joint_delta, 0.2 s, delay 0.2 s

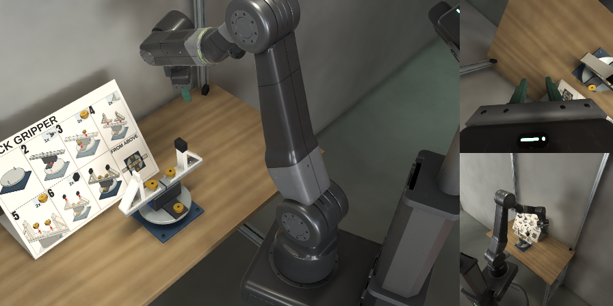R joints 16 29 87 -15 60 -33, 502 -244 255, 3 -24 -97, -41 89 -23, 38. Torso joints 498. Base. Camera -84 702 1131, 31 -63 -71, -90 -44 0

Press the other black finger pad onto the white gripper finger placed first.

R572641447346363225500 B500500500
